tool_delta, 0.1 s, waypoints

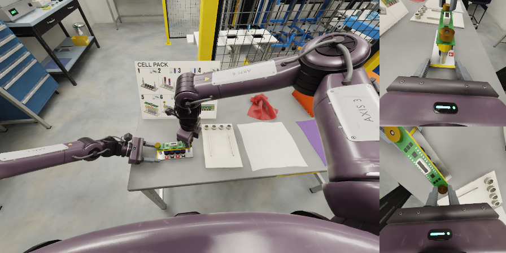R -1 528 315, 0 100 0, 45 0 89, 24. L -151 608 301, 89 45 9, 10 0 -99, 64. Base. Head -6 53. Camera 624, 0 80 60, 100 0 0

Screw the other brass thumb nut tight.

R500501500500500501512 L501500500501500500518 B500500500 E503500
